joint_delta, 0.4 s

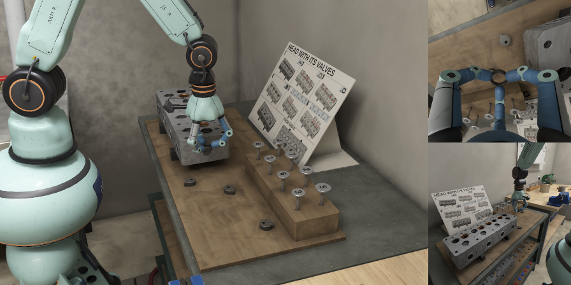R joints 15 18 123 2 35 -60, 379 -103 130, -1 0 -100, 73 69 -1, 26, tips 0 -22 133, 18 10 132, -17 11 132. Torso joints 313. Base. Camera 147 -1128 681, 21 86 -45, 97 -26 -4

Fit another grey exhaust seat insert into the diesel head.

R373476471489552536485t500512493i486493491m513491490 B500500500
